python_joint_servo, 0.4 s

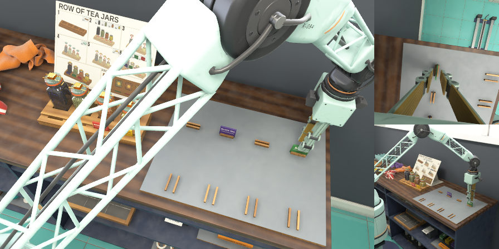R joints 43 43 84 0 53 -133, 680 -596 905, 0 0 -100, -100 0 0, 26. Torso joints 22. Base. Camera 50 -351 1656, 60 15 -78, 29 -96 4
arm.servo_j([0.742, 0.759, 1.458, 0.001, 0.926, -2.314])
arm.gripper.move(0.026)
torso.move(0.022)
base.move(0.000, 0.000, 0.000)

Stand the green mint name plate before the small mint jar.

arm.servo_j([0.742, 0.781, 1.471, 0.001, 0.890, -2.323])
